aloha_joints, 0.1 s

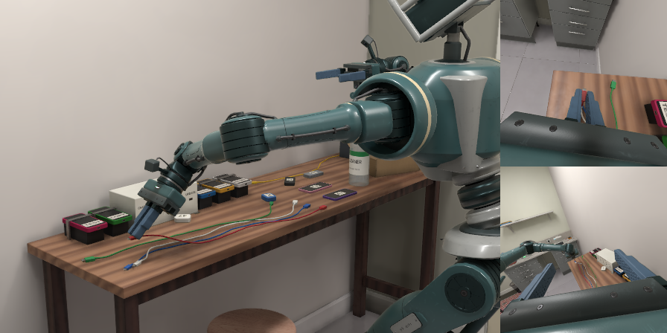R joints 34 26 -5 132 -97 68 -6, 410 -73 371, 38 92 -7, 92 -38 -5, 110. L joints 83 67 -102 91 -136 87 114, 476 552 79, 11 70 -71, 99 -16 0, 9. Torso joints 274. Base. Camera -687 1432 599, 66 -71 -25, -73 -68 0
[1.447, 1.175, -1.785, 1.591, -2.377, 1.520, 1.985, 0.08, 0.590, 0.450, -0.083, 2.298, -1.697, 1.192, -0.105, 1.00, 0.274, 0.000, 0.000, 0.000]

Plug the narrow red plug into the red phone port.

[1.458, 1.196, -1.782, 1.613, -2.414, 1.431, 1.874, 0.00, 0.590, 0.450, -0.083, 2.298, -1.697, 1.192, -0.105, 1.00, 0.274, 0.000, 0.000, 0.000]
